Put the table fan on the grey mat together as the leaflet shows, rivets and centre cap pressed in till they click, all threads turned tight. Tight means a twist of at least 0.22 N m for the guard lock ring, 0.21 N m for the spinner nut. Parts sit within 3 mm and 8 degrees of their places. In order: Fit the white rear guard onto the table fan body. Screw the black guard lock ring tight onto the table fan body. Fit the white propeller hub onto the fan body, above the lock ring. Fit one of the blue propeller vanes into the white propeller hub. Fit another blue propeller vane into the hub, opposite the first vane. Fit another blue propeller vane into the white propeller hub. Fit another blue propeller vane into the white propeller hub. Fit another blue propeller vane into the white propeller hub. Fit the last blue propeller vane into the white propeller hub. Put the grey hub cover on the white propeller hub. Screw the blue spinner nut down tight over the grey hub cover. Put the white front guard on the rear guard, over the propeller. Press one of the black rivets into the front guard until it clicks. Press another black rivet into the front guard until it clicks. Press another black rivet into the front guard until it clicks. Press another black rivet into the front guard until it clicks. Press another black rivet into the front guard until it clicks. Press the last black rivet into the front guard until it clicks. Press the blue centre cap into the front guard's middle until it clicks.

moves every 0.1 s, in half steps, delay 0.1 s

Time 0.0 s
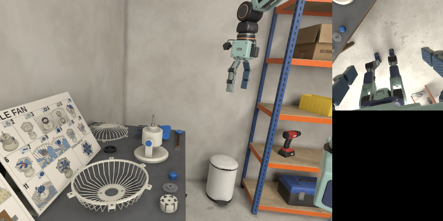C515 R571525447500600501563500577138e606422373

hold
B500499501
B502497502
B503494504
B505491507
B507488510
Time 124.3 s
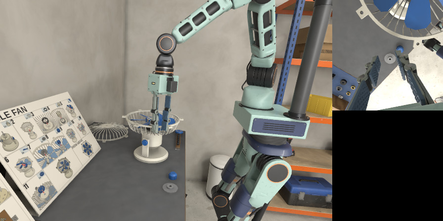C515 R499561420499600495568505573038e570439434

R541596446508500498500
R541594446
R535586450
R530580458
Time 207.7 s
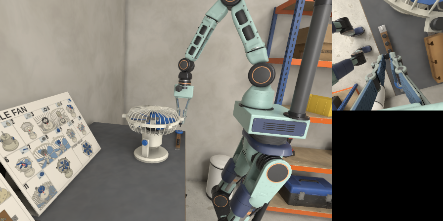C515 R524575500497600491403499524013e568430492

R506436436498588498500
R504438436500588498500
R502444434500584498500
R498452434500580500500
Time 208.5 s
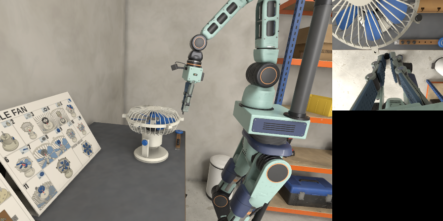C515 R524551471489599500487499599013e594421475

R495500478
hold
hold
hold
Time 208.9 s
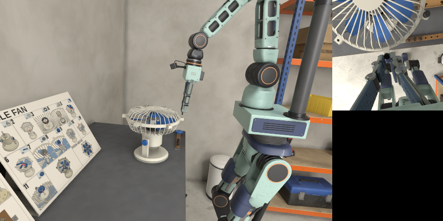C515 R523550466489599500495500600013e594421474

R500504500
R498508500
R498514500
R500516500
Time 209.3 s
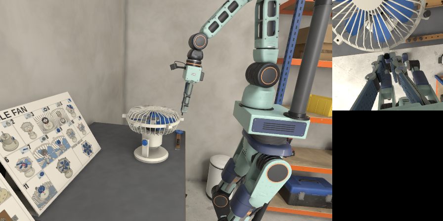C515 R523551466489599500495500600013e593421474

R502516500
R500514500
R500512500
R500510500
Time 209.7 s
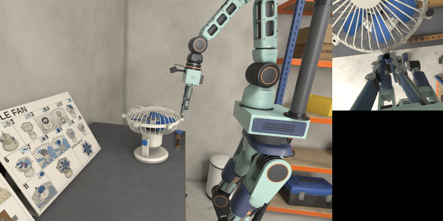C515 R523555466489599500495500600013e590422473

hold
hold
hold
R500502500
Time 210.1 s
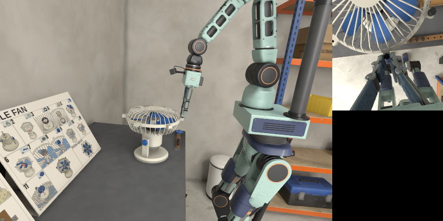C515 R523556466489599500495500600013e589422473

R500506500
R500510500
R500514500
R500518500
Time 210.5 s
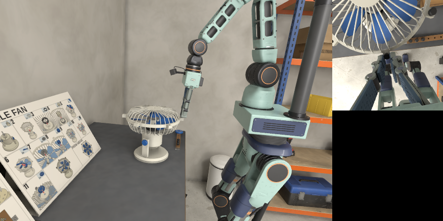C515 R523557465489599500495500600013e588422473

R500518502
hold
hold
R500510502
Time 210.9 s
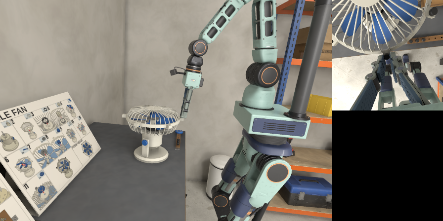C515 R523557465488599499495500600013e588422473

R500504502
R500498502
R500494502
R500492502
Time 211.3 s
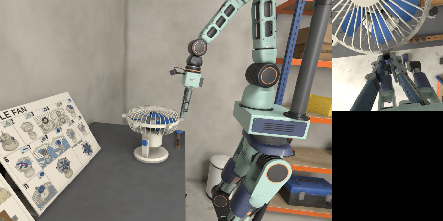C515 R523557465489599499495500600013e588422473

hold
hold
R502492500500500500510
R502494500500500500509
hold
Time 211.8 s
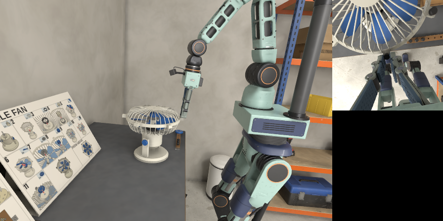C515 R523557466490599500495500600013e588422473

hold
R500500500
R500490500
R500478504500502500500
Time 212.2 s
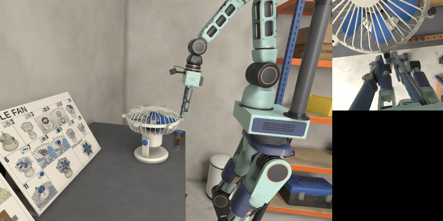C515 R523556466489599500495500600022e589422473

R505478522500506500500
R511488543500514500500
R514508567500532500500
R515532585500550500500
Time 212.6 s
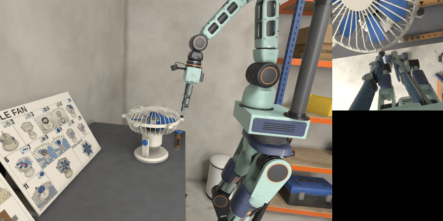C515 R524552471489599500500500600022e594421474

R511560589500562500500
R505582586502570500500
R496598576502572498500
R490606567502572500500
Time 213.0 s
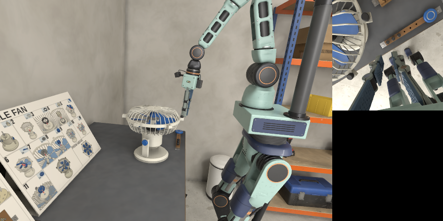C515 R526564490490599504544501590022e583423477

R485598551502558500500
R484586537502542502500
R489564521502524502500
R494540508
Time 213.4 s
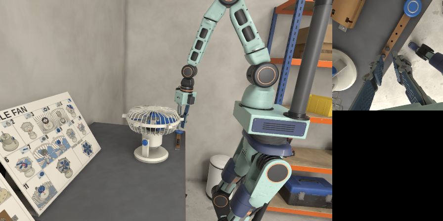C515 R523585501494600508578500563022e557435481

R498518500
hold
hold
hold
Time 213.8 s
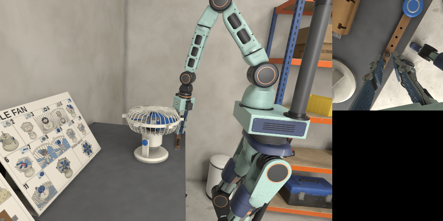C515 R523591502494599508580500560022e552438482

R498512500
R498526500
R496534502
R498536502
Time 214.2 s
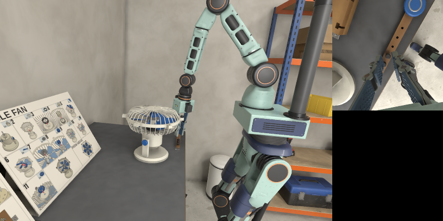C515 R522595502494599508580500560022e549440483

R498528502
R498516502
R500508502
hold
